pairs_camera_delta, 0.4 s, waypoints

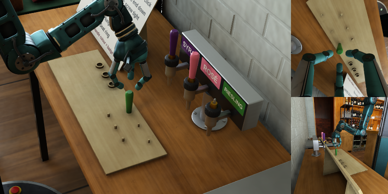R -45 -44 1386, -4 75 66, -83 -39 39, 39, tips 0 -28 152, 24 14 152, -24 14 152. Base. Camera 1010, 4 -75 -66

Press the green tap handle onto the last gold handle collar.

position x=-1 y=+20 z=+17 grip=+1 thumb thumb_x=+0 thumb_y=+1 thumb_z=+0 index index_x=+0 index_y=+0 index_z=+0 middle middle_x=+0 middle_y=+0 middle_z=+0 | base forward=+0 left=+0 turn_left=+0.0
